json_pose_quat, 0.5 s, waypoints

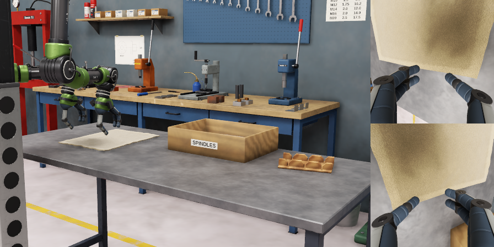R 367 -149 85, 36 0 -93, 93 0 36, 50, tips 0 -34 145, 12 33 146, -12 33 147. L 367 78 85, 36 0 -93, -93 0 -36, 50, tips 0 34 145, 12 -33 146, -12 -33 146. Base. Camera -1070 -1598 458, 80 58 -17, 59 -81 0
{"right": {"position": [0.367, -0.149, 0.085], "rotation": [0.132, 0.693, 0.696, 0.130], "gripper": 0.050, "thumb": [0.000, -0.034, 0.145], "index": [0.012, 0.033, 0.146], "middle": [-0.012, 0.033, 0.147]}, "left": {"position": [0.367, 0.078, 0.085], "rotation": [0.129, -0.694, 0.696, -0.132], "gripper": 0.050, "thumb": [0.000, 0.034, 0.145], "index": [0.012, -0.033, 0.146], "middle": [-0.012, -0.033, 0.146]}, "base": [0.000, 0.000, 0.000]}

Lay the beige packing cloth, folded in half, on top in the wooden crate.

{"right": {"position": [0.471, -0.142, 0.058], "rotation": [0.051, 0.694, 0.716, 0.049], "middle": [-0.012, 0.033, 0.146]}, "left": {"position": [0.469, 0.074, 0.059], "rotation": [0.047, -0.716, 0.695, -0.050]}}
